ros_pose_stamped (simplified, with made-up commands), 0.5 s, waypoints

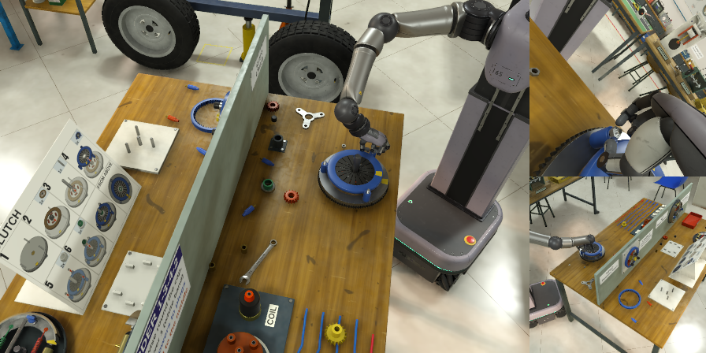R 472 -189 75, -3 4 -100, -54 84 4, 12, tips 13 22 90, 14 56 91, 6 37 55, -8 35 49. Base. Camera 1463 282 1244, -46 -43 -78, -69 73 0
pose: {position: {x: 0.4722, y: -0.1886, z: 0.0754}, orientation: {x: 0.282, y: -0.959, z: -0.021, w: 0.007}}
gripper: {position: 0.0121}
thumb: {thumb_x: 0.0128, thumb_y: 0.0217, thumb_z: 0.0904}
index: {index_x: 0.0144, index_y: 0.0556, index_z: 0.0914}
middle: {middle_x: 0.0055, middle_y: 0.0373, middle_z: 0.0547}
ring: {ring_x: -0.0082, ring_y: 0.0349, ring_z: 0.0490}
base: {forward: 0.0000, left: 0.0000, turn_left: 0.000}

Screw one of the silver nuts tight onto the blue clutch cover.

pose: {position: {x: 0.4705, y: -0.1884, z: 0.0756}, orientation: {x: 0.788, y: -0.615, z: -0.014, w: 0.020}}
gripper: {position: 0.0115}
thumb: {thumb_x: 0.0143, thumb_y: 0.0223, thumb_z: 0.0904}
index: {index_x: 0.0141, index_y: 0.0573, index_z: 0.0913}
middle: {middle_x: 0.0055, middle_y: 0.0366, middle_z: 0.0620}
ring: {ring_x: -0.0082, ring_y: 0.0335, ring_z: 0.0552}
base: {forward: 0.0003, left: -0.0001, turn_left: 0.000}
